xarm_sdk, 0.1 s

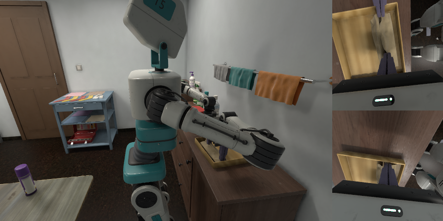R 389 -68 44, 6 17 -98, -100 -4 -7, 1. L 380 86 50, -2 -22 -97, -100 -4 3, 2. Base. Camera -10 -725 588, 14 93 -35, 99 -15 -2
right.set_servo_cartesian([388.6, -67.9, 43.9, -175.8, 9.4, -87.0])
right.set_gripper_position(10)
left.set_servo_cartesian([380.4, 85.6, 50.4, 178.0, -12.8, -87.0])
left.set_gripper_position(11)
base.move(0.0, 0.0, 0.0)

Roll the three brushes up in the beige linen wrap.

right.set_servo_cartesian([390.0, -68.0, 35.8, -173.3, 9.2, -87.1])
right.set_gripper_position(2)
left.set_servo_cartesian([382.0, 85.5, 42.4, 180.1, -13.0, -87.0])
left.set_gripper_position(0)
